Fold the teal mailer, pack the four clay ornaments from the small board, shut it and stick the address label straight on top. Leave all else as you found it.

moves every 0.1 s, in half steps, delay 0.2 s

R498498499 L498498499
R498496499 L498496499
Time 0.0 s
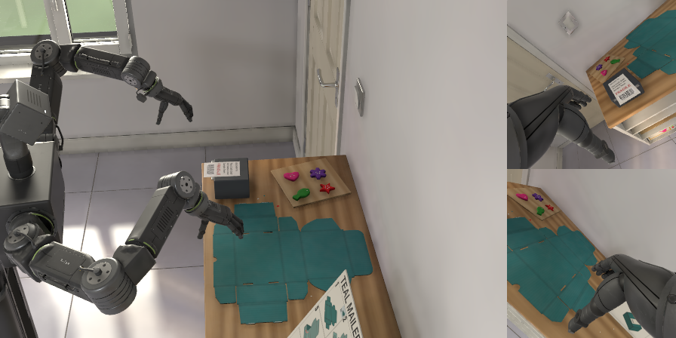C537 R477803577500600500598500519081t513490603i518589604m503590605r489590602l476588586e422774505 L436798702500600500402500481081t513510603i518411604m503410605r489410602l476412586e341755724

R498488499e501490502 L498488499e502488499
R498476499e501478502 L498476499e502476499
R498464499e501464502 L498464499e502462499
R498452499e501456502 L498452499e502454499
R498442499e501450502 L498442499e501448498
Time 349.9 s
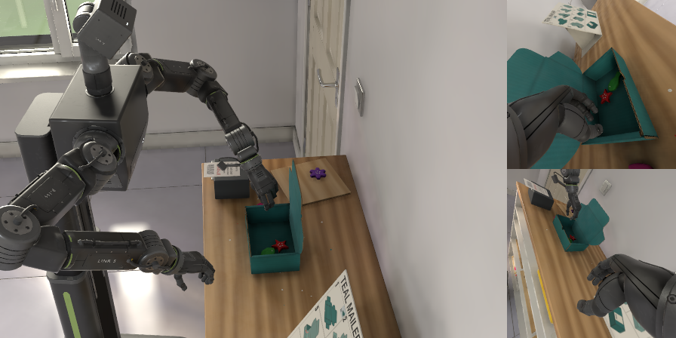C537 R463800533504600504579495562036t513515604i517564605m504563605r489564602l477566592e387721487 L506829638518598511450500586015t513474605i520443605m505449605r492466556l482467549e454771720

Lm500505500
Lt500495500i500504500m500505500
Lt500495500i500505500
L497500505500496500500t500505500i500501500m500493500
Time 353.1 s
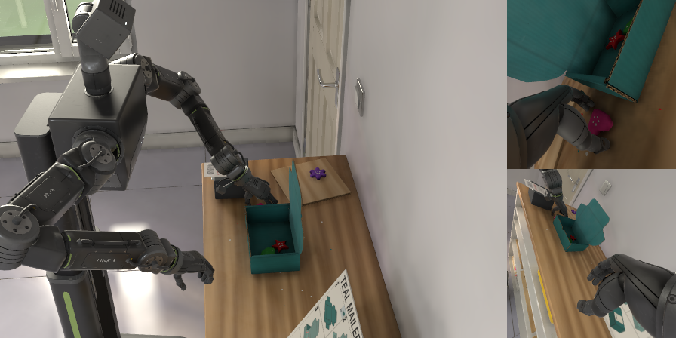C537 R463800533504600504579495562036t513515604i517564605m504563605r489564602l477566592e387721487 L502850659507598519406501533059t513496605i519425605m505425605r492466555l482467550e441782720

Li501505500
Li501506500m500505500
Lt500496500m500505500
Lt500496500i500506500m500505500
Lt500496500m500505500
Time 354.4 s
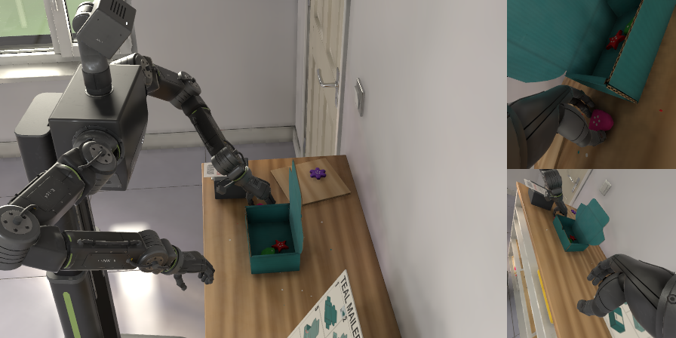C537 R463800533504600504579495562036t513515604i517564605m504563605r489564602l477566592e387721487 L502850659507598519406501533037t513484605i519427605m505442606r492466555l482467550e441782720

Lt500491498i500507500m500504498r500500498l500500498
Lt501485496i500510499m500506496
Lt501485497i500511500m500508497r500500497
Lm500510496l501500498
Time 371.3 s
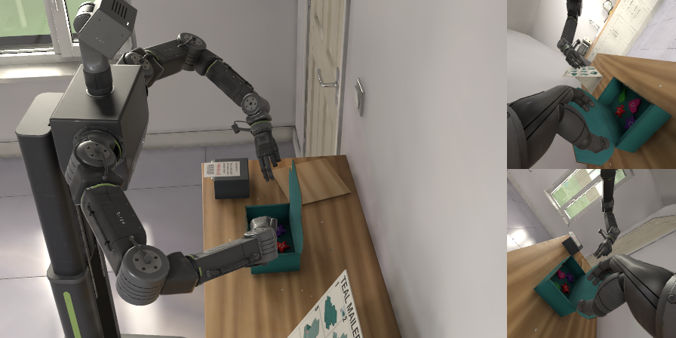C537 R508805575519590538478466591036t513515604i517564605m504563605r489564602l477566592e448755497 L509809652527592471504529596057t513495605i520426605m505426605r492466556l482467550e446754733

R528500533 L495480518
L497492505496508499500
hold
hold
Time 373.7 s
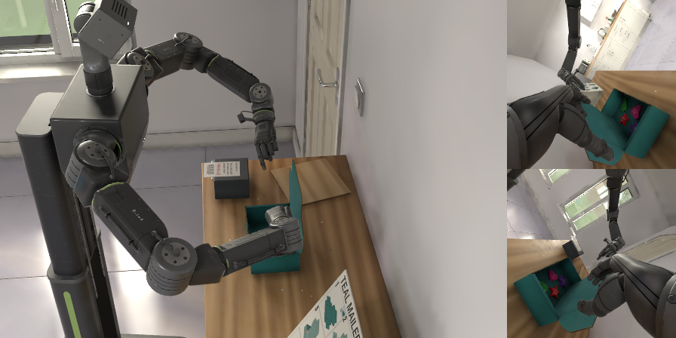C537 R515805582518589543466465587036t513515604i517564605m504563605r489564602l477566592e457759504 L508805656525589461518535592060t513509604i513411604m505463568r492466556l482467550e444754733

Lm500500499
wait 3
Rt500499501i500502501m500499499
Rt500492501i499509501m500488493r500493497l500497500
Rt500483501i497518501m501476478r501477485l503483495
Rt500478499i496521498m501476468r502471468l505468480
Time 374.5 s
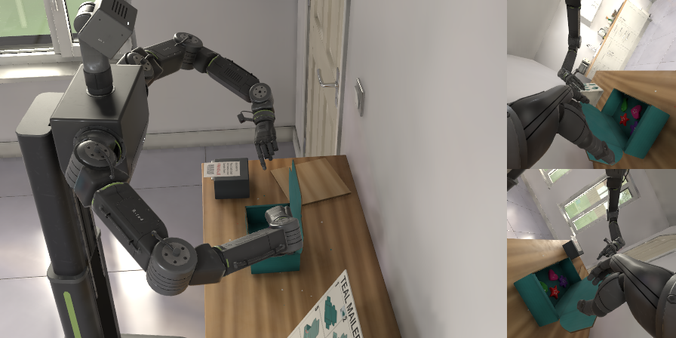C537 R515805582518589543466465587037t512514605i517565606m504563605r489564602l477566592e457759504 L508805656525589461518535592061t513511603i513411604m505463563r492466556l482467550e444754733

Rt500482498i496516497m502486466r502479462l505471465
Rm501495481r501491471l502484466
Rm500500490
Rm500500496r500500497l500501491
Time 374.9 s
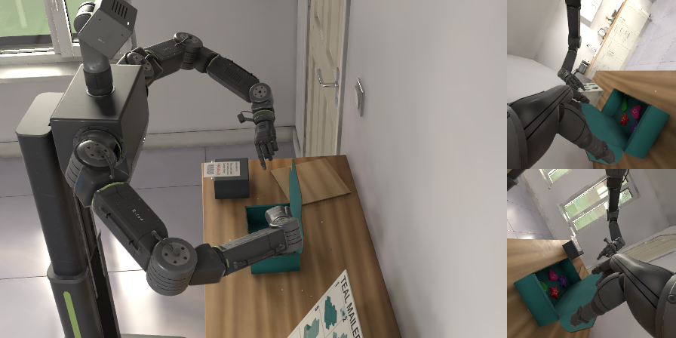C537 R515805582518589543466465587056t512492604i513586605m505537569r491534567l482532566e457759504 L508805656525589461518535592061t513511603i513411604m505463563r492466556l482467550e444754733

Rr500500498
Rt500499500r500500498l500501498
hold
Rr500500498l500500499
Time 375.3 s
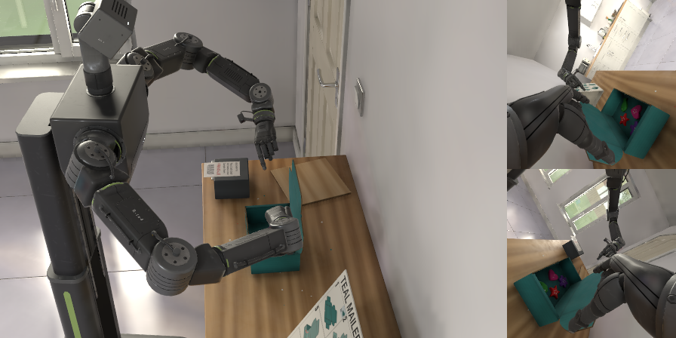C537 R515805582518589543466465587060t512489603i513588604m505537562r491533558l482533551e457759504 L508805656525589461518535592061t513511603i513411604m505463563r492466556l482467550e444754733

hold
hold
Rr500500499
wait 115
R524500505t500503501i500498501 L524500497t500497501i500503501
R549504513e541502540 L551502496499500498500
R563508524 L566508489
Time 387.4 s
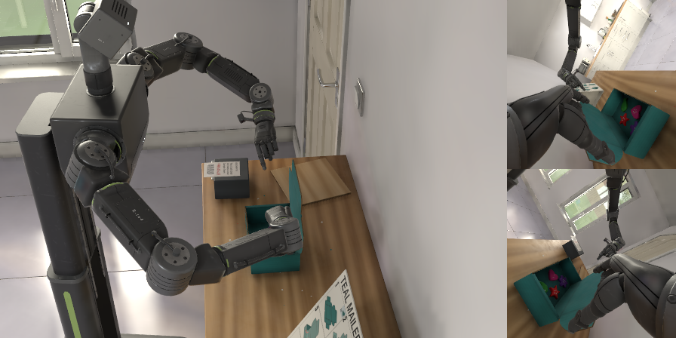C537 R515805582518589543466465587060t512490603i513588604m505537562r491533556l482533550e457759505 L509805656525589461518535592061t513510603i513411604m505463563r492466556l482467550e445755733

R560514528 L565514486
R550516529 L555518480
R539516526 L542516480e543516467
R521510517 L525510485
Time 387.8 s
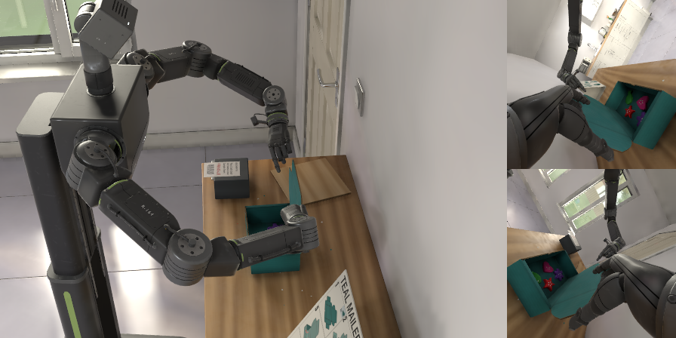C537 R527807587517589543465465587056t513492604i513586605m505537562r491533556l482533550e465760515 L521807654525588461518536592057t513508604i513413605m505463563r492466556l482467550e453760727

hold
hold
hold
R496500507504500501500t500503500i500496500 L498500492496500501500t500497501i500505501
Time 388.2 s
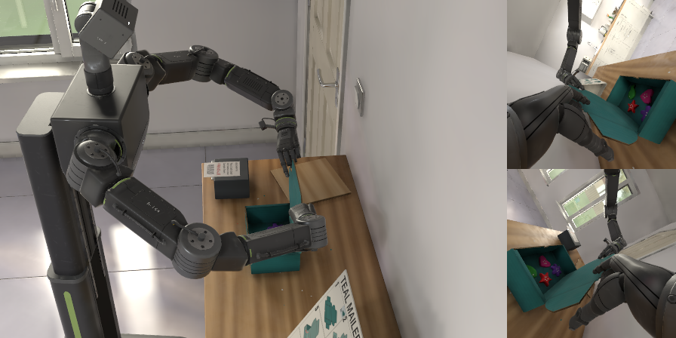C537 R530809589518589543465465587056t513492604i513586605m505537562r491533556l482533550e468761519 L524809652526588461518535592057t513508604i513413605m505463563r492466556l482467550e456760725

R498502513511498503500t500508500i500491500 L500502485490502503500t500492501i500511501
R497504518516498506500t500511501i500490501 L501504481484502503500t500488500i500512500
R498504515516498506500t500511501i500490501m500500499r500500499l501500499 L499504482482502503500t500496501i500504501
R493504512512506507500t500501500i500498500m500499500l501500500 L496502487487494504500t500485501i500514501m500500498r500500498l500500499
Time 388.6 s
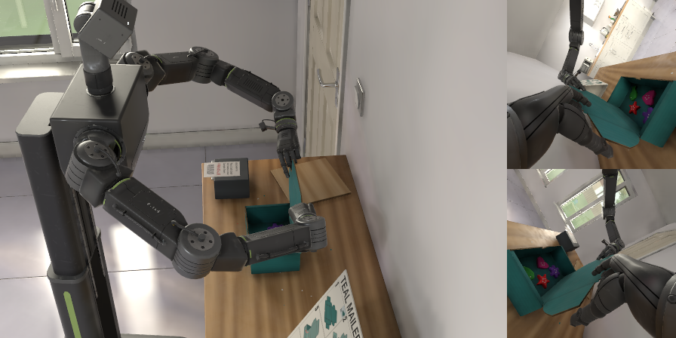C537 R530809591516587547465460585045t513500605i513578605m505537562r491533556l482533550e468763520 L524809650524587457519540590045t513500605i513424606m505463563r492466556l482467550e457762723

R490502507510514505500t500502499i500498499m500500501 L491502490490486503500t502469496i502531496m500500497l500500498
R486500502508522506500m500500501 L488500493493478504500t503458490i504540489r500500497l501500498
R484500501506526505500t500502500i500496500 L486500494493474504500t504464487i504532487m500500497l501500498
R485500500504530507500t501518499i501481499m500500498r500501498l500500499e471500465 L484500494493468506500t503486494i501509496m500500497r500500498l501499498
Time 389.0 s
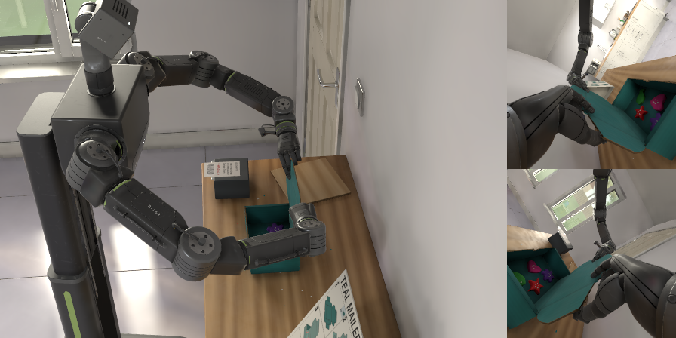C537 R529810593516584552473453584038t512504604i513573605m505536562r491533555l482533550e466766519 L524810648525584452512546588006t512475604i515450604m505463560r492466554l482467548e455764724

R484500501504534507500t502527497i502474497m500500497r500500497l500500498 L484498496493464506500t504501500i498493502r500500498l500500498
R486500502504534507500t502518498i501485498 L484500496495466506500t505510503i498485505m500500497r500500498l500500498
R486500502506532505500t502504500i500501500m500500497r500500498l501500498 L488500495495470506500t505514503i498481505r500500498l500500498
R488498501506528505500t502494501i499510502m500500497r500500498l501501498 L490500493497472503500t504513502i498483503m500500498r500500498
